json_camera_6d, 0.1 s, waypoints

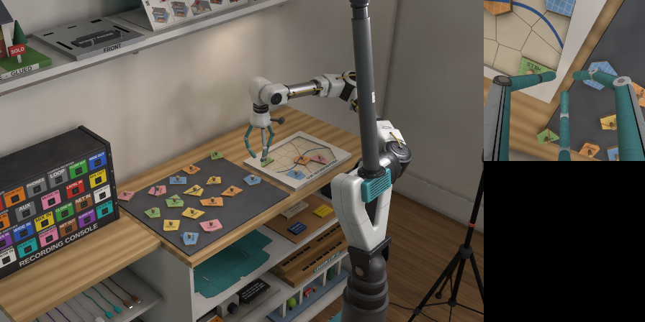R 74 -19 2397, 1 85 53, -73 36 -57, 33, tips 0 -23 200, 20 11 200, -20 12 200. Base. Camera 1332, 0 -85 -53
{"arm": {"position": [0.074, -0.019, 2.397], "rotation": [0.679, 0.381, -0.627, -0.734, 0.364, -0.574], "gripper": 0.033, "thumb": [0.000, -0.023, 0.200], "index": [0.020, 0.011, 0.200], "middle": [-0.020, 0.012, 0.200]}, "base": [0.000, 0.000, 0.000]}

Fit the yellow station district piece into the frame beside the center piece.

{"arm": {"position": [-0.047, 0.013, 2.354], "rotation": [0.685, 0.388, -0.616, -0.728, 0.358, -0.584], "gripper": 0.033, "thumb": [0.000, -0.022, 0.199], "index": [0.020, 0.011, 0.199], "middle": [-0.020, 0.011, 0.199]}, "base": [0.000, 0.000, 0.000]}
